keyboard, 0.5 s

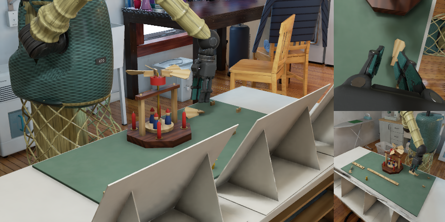R 125 605 1838, -14 99 -8, -58 -1 82, 37. Base. Camera 702, -1 34 94, 100 2 0

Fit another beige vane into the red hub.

> a15 f34 w26 k3 q1
